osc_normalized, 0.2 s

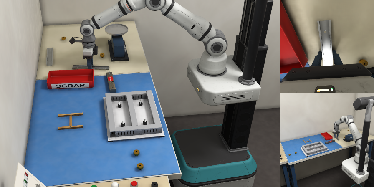R 708 -119 864, 0 0 -100, -26 -97 0, 35. Base. Camera 821 1727 1959, -17 -80 -57, -98 20 0

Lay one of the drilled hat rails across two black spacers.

[0.000, 0.000, 0.000, 0.000, 0.000, 0.000, 1.00, 0.000, 0.000, 0.000]
